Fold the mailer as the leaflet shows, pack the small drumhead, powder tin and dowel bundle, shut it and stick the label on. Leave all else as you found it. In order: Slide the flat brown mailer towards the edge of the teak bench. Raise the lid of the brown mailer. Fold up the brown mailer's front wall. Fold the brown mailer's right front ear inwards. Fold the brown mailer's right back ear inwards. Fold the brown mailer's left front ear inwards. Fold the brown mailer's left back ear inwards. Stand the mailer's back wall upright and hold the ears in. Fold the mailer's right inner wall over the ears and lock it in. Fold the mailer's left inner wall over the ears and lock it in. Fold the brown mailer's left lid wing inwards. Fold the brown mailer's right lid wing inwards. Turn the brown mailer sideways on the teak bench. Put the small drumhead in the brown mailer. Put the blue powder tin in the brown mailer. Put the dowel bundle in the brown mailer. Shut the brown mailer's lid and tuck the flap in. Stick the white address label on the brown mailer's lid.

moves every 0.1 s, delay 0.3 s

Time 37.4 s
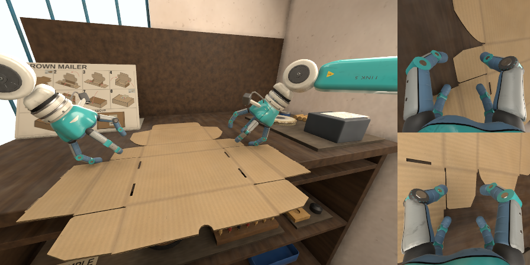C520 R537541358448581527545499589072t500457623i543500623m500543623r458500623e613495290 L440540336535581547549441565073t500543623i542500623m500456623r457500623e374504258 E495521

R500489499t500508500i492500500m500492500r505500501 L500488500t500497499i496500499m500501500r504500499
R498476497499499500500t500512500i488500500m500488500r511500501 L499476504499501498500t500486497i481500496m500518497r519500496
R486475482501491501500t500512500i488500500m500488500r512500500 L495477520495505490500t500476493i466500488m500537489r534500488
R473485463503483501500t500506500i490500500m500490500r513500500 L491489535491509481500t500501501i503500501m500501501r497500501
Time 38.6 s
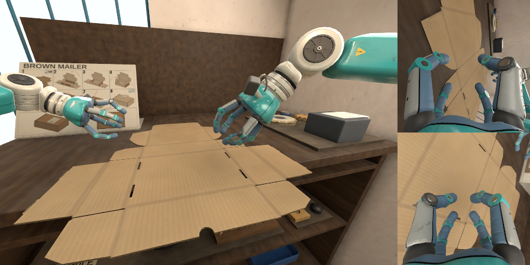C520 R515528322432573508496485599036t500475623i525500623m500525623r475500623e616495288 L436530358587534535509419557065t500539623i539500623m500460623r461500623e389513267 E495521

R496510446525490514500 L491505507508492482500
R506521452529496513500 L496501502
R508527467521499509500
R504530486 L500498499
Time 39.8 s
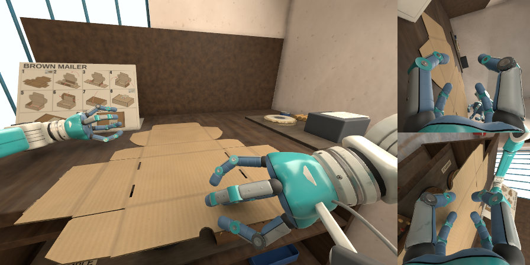C520 R510540290414547521484438577039t500473623i526500623m500526623r474500623e627517264 L430531364588493547471414542065t500539623i539500623m500460623r461500623e400519270 E495521

hold
hold
hold
R500502499
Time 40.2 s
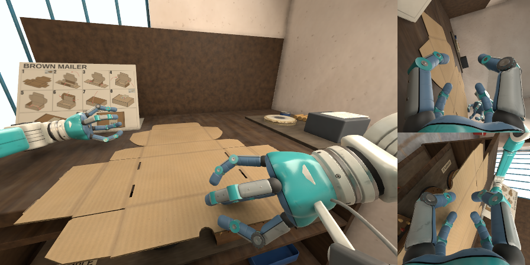C520 R510540291414547521484438577039t500473623i526500623m500526623r474500623e627517265 L430531364588493547471414542065t500539623i539500623m500460623r461500623e400519270 E495521

R500506498
R500508498
R500508499
R500509499
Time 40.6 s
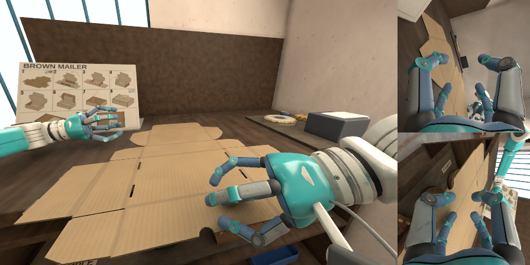C520 R510541291414547521484438577039t500473623i526500623m500526623r474500623e627517265 L430531364588493547471414542065t500539623i539500623m500460623r461500623e400519270 E495521

R500509499
R500509499
R500508500r499500500
R500504500
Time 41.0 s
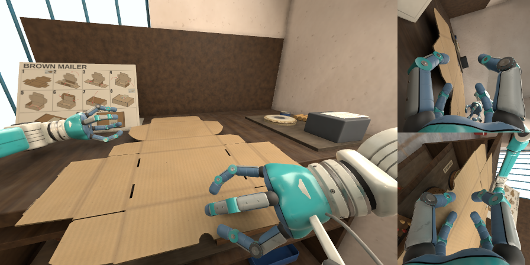C520 R510545290414547521484438577039t500473623i526500623m500526623r474500623e626519263 L430531364588493547471414542065t500539623i539500623m500460623r461500623e400519270 E495521

hold
hold
Rr498500500 L510501502
L521503505499500500500
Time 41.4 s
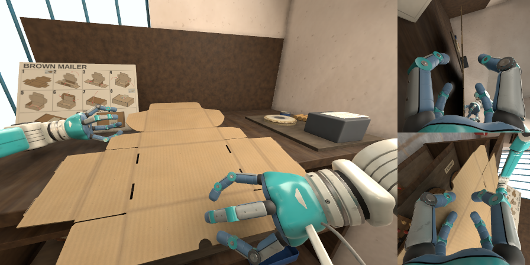C520 R510548291414547521484438576039t500473623i526500623m500526623r474500623e626520262 L430531364588493547471414542065t500539623i539500623m500460623r461500623e400519270 E495521

L526502506
L525499505
L526498505
Rr498500501 L526498505
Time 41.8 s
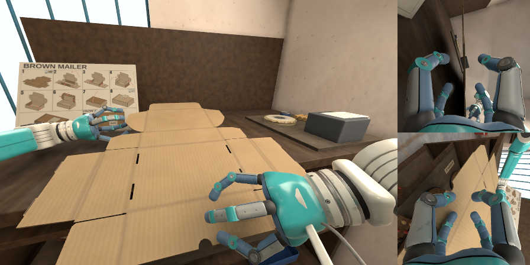C520 R510548291414547521484438577039t500473623i526500623m500526623r474500623e626520262 L436533366588494547471415543065t500539623i539500623m500460623r461500623e402520271 E495521

L526499505
Rr497500501 L523498504
L515498503
hold
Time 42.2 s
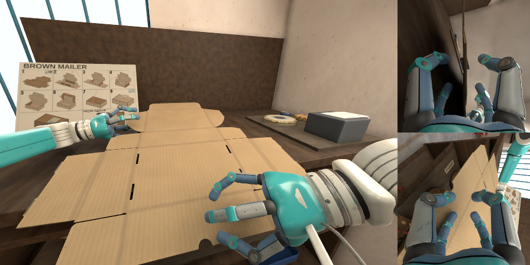C520 R510548291414547521484438577039t500473623i526500623m500526623r474500623e626520262 L448533369588494547471415543065t500539623i539500623m500460623r461500623e408521273 E495521

hold
hold
hold
hold
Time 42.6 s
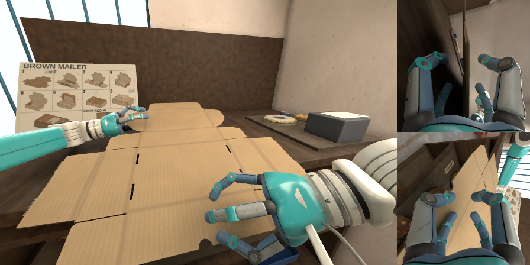C520 R510548291414547521484438577039t500473623i526500623m500526623r474500623e626520262 L452533370588494547471415543065t500539623i539500623m500460623r461500623e410521274 E495521

L499499499
hold
hold
hold
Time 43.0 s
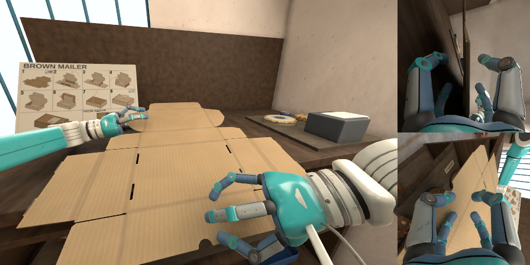C520 R510548291414547521484438577039t500473623i526500623m500526623r474500623e626520262 L452533370588494547471415543065t500539623i539500623m500460623r461500623e410521274 E495521

R500496499t500505500i495500500m500495500r505500500
R500492499
R500490500t500505500i495500500m500495500r505500500
R500490500t500504499i494500498m500494498r506500498
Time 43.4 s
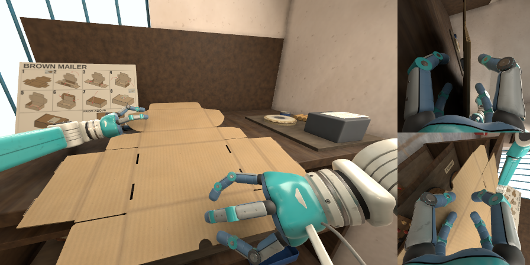C520 R510548290414547521484438577039t500474623i526500623m500526623r474500623e626520262 L452533369588494547471415543065t500539623i539500623m500460623r461500623e410521274 E495521

R500490499t500512494i482500491m500482491r519500491
R501488502501501501500t500501500i499500500m500499500r501500500
R506479516502509506500t500504499i494500498m500494498r506500498
R511470533503517511500t500495503i508500504m500508504r492500504
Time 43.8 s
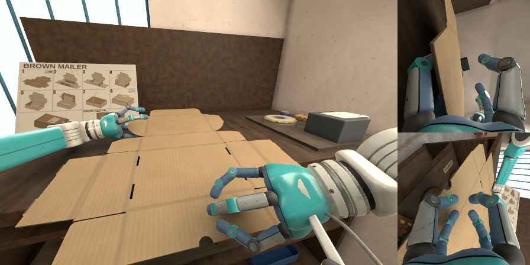C520 R510544291414547521484438577019t500483621i516500621m500516621r484500621e626518263 L452533369588494547471415543065t500539623i540500623m500460623r461500623e410521274 E495521

R505473546503514509500
R496482553502507504500
R490494551
R490505541
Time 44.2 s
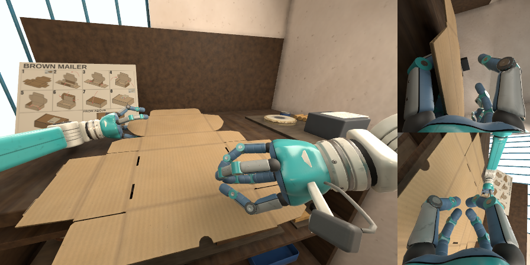C520 R513535301414538535502435576019t500483622i515500621m500515621r485500621e627520260 L452533369588494547471415543065t500539623i540500623m500460623r461500623e410521274 E495521

R493512526 L500498499
R497515513
R499515504
R500514500
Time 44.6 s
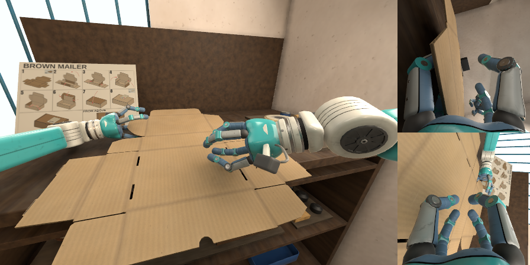C520 R509534321415536538506434575025t500481623i519500623m500519623r481500623e621517271 L452533369588494547471415543065t500539623i540500623m500460623r461500623e410521274 E495521

R500513500
R500511499
R500508499
Rr496500501
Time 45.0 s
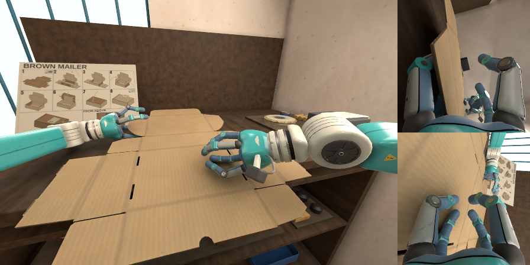C520 R509542323415535539506434575025t500481623i519500623m500519623r482500623e619518272 L452533370588494547471415543065t500539623i540500623m500460623r461500623e410521274 E495521

Rr494500502
Rr493500502 Lm500502500
Rr492500502
R500506498r491500502 Lm500503499
R500508498r490500503
R500511498
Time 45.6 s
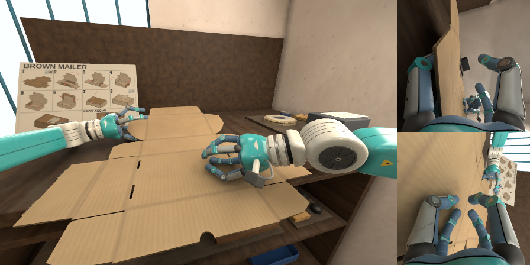C520 R509543324415536539506433574025t500480623i519500623m500519623r485500622e619519271 L452533370588494547471415543067t500539623i540500623m500459624r461500623e410521274 E495521

R500513498t500499500r489500503
Rr488500503 Lm500503500
Rr487500503 Lm500504500
R500513498
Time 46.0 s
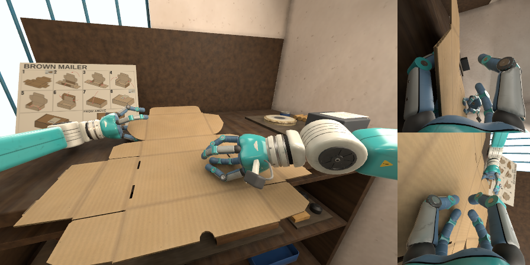C520 R509543324415535539506433574025t500481623i519500623m500519623r484500622e619519272 L452533370588494547471414543067t500539623i540500623m500459623r461500623e410521274 E495521

Rr486500503
Rt500498501r485500504 L500496499501500500500
Rt500497501r484500504 L502485489510501503500
L504473478521503506500m500504500
Rr483500503 L505468470526504508500e487518478
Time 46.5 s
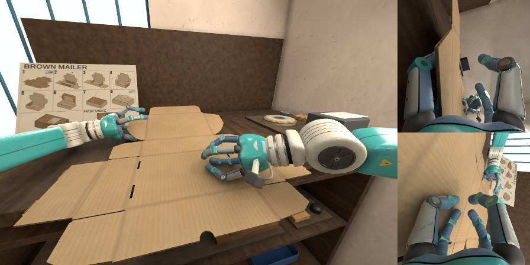C520 R509543324415536539505433574025t500481623i519500623m500519623r484500622e619519272 L452533370588494547471414543066t500539623i540500623m500459623r461500623e410521274 E495521

Rr482500504 L507469469527504508500e490515480
Rr481500504 L508473467528505509500e490513481
Rr480500504 L508477465529505510500
Rt500498500r479500504 L508481462528504511500
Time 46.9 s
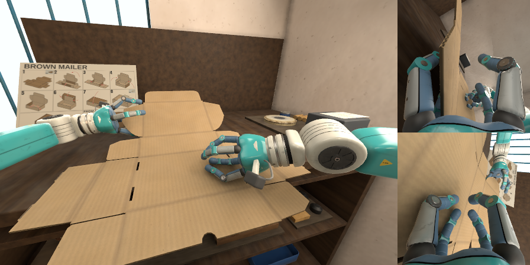C520 R509543323415536538505433574026t500480623i519500623m500519623r484500622e619519272 L454522360591490541482403516064t500539623i540500623m500462623r461500623e404528265 E495521

L509486460528503511500m500501500
Rr478500504 L509492459528503511500m500501499
Rr478500504 L510496459528503511500m500500499
Rr478500504 L510501459527502512500
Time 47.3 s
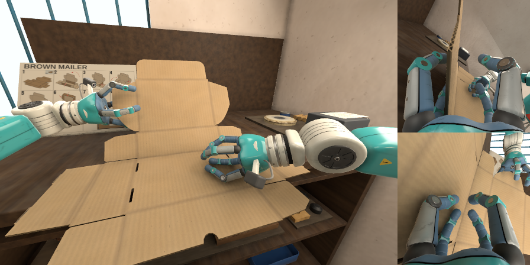C520 R509543323415536538505433574025t500481623i519500623m500519623r484500622e619518273 L458513344595490531498403475064t500539623i540500623m500462623r461500623e400533256 E495521

Rr478500504 L509507460527501512500
L508512462528500511500
Rt500495500 L508516464529500509500
Rt500495501 L508521466529500508500
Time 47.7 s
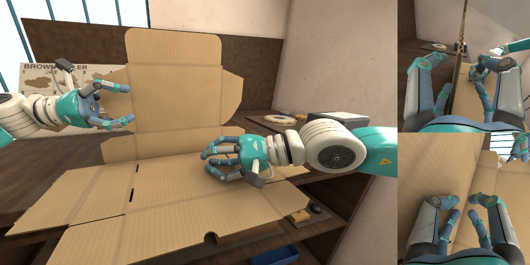C520 R509543323415536538505434575024t500481623i519500623m500519623r482500623e619518273 L462512329597495525511420442066t500539623i540500623m500460623r461500623e397537248 E495521

L507523470527500507500
L504515482517500504500m500501500
Rt500494501 L500504497504501501500
L496489515487501497500
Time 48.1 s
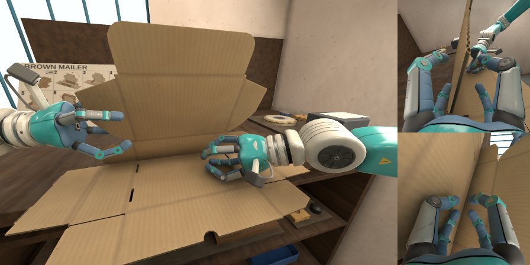C520 R509543323415536538505434575024t500482622i519500623m500519623r480500624e619518273 L466519313597500524522454414065t500539623i540500623m500461623r461500623e398544233 E495521

L493479529474500494500
Rt500494501 L492476537469500492500m500501501
L492480540469501490500
Rr481500502 L491485541469500488500
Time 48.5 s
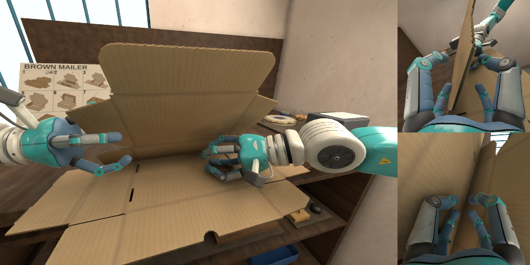C520 R509543323415536538505434575025t500481623i519500623m500519623r480500624e619518273 L466520312597500524521456413065t500539623i540500623m500461623r461500623e397543235 E495521

Rt500494501 L490490542469499488500m500501500
L489496543470499488500
Rt500494501 L488502543470498488500
Rr481500503 L486508542470497488500
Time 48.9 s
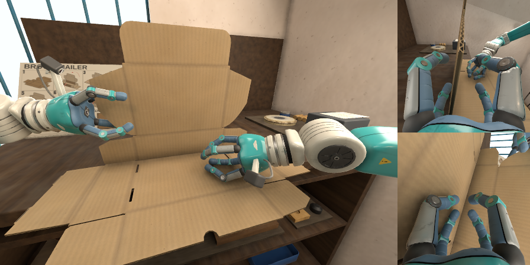C520 R509543323415536538505434575025t500481623i519500623m500519623r480500624e619518273 L462513327597496524512423437065t500539623i540500623m500460624r461500623e397538246 E495521

L485510538472497489500m500500499
Rt500493501 L490507524483498493500
L496502509494498497500m500499500
hold
